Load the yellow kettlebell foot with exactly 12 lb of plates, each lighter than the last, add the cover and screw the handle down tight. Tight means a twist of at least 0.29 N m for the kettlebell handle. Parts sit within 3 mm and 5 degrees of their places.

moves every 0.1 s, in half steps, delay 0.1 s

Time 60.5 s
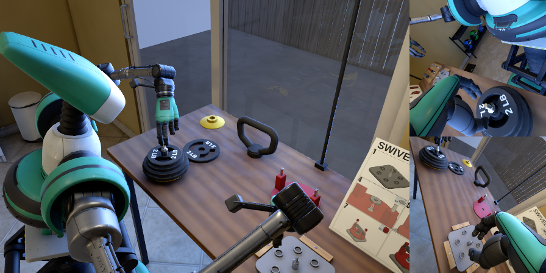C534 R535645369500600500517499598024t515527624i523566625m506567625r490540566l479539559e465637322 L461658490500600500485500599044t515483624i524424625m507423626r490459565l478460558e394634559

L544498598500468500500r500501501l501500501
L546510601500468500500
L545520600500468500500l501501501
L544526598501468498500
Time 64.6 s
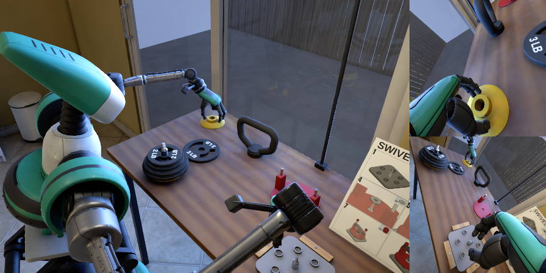C534 R535645369500600500517500598024t515527624i523566625m506567625r490540566l479539559e465637322 L503696573501600500406501534056t515489624i524418625m507418626r490460566l479461560e402645558

hold
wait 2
Lt500497500i500503500m500503500
Lt500495500i500505500m500506500
Li500505500
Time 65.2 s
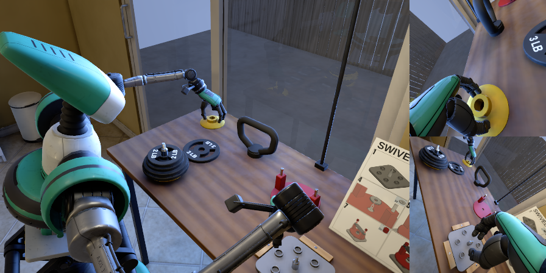C534 R535645369500600500517500598024t515527624i523566625m506567625r490540566l479539559e465637322 L503696573501600500406501534052t515487624i524420625m507420626r490460566l479461560e402645557

Lt500495500i500505500m500506500
Lt500496500i500505500m500506500
Lt500496500i500505500m500506500
Lt500496500i499500500m500501499
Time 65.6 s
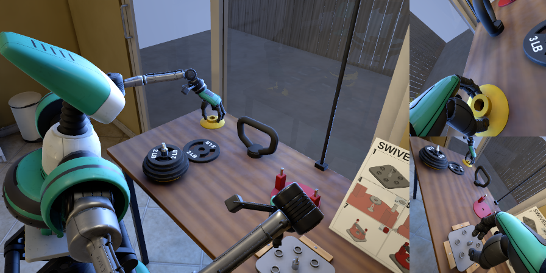C534 R535645369500600500517500598024t515527624i523566625m506567625r490540566l479539559e465637322 L504696573501600500406501534044t515484625i524425626m507426626r490460566l479461560e402645557

Lt501492499i499504499m500504498
Lt502477495i499511498m499511496r500499498l500500498
Lt503464489i498519495m499518493r500500497
L500500500t504462487i498521495m499520493l501500497
L500494500500502500500t504462487i498522495m499521493r500500497l501499497
L498482499500506500500r500500497
